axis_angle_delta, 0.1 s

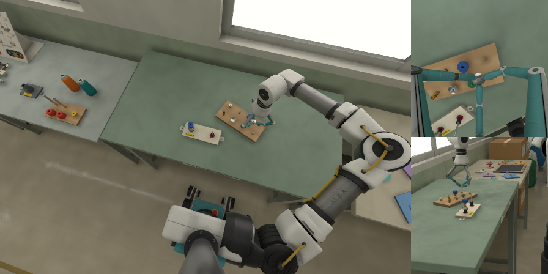R 543 -104 947, 0 0 -100, -93 -36 0, 21, tips 0 -17 167, 14 8 167, -15 9 167. Camera 95 8 1803, 34 10 -93, 28 -96 -1

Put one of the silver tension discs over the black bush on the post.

position: -3.2 5.4 1.4; rotation: -0.01 0.08 -1.00 6.5; gripper: 0.6; thumb: 0.0 0.1 -0.1; index: -0.2 -0.1 -0.1; middle: 0.3 -0.2 -0.1
